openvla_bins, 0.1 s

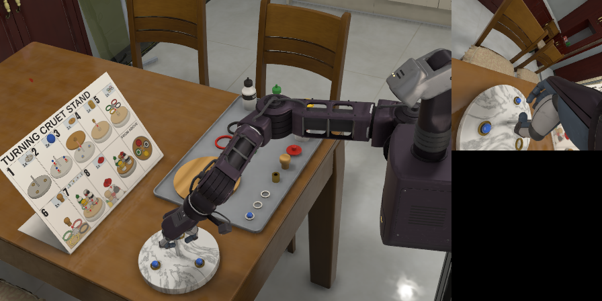R -105 214 1310, 2 57 82, -94 29 -18, 11, tips 15 22 90, 15 56 91, 6 36 62, -9 34 55, -18 33 50. Base. Camera 1901, -9 -76 -65

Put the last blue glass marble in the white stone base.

141 120 135 122 122 120 34 128 128 128 128 128 128 128 128 128 128 128 128 128 128 128 128 128 128
